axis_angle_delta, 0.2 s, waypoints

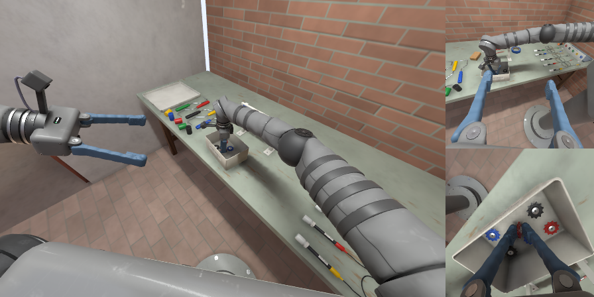R 624 87 38, 0 1 -100, 96 26 0, 12. L 331 251 371, 43 -78 -46, -89 -45 -7, 124. Camera 98 12 625, 67 10 -74, 15 -99 0

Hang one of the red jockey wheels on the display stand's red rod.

right position: 0.0 0.0 0.5; rotation: -0.47 -0.54 0.70 0.1; gripper: 2.2
